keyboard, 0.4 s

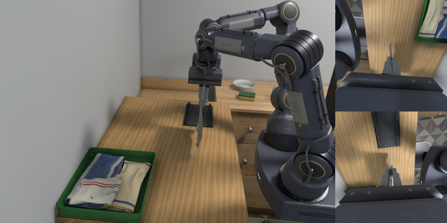R 163 466 1180, -2 100 0, 99 2 -14, 9. L 133 453 967, -2 100 0, -99 -2 14, 2. Base. Camera 706, 1 46 89, 100 -2 0

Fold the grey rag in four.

R> d52 f1 s10 k1 l3 x3 L> d52 f1 s10 l3 x2
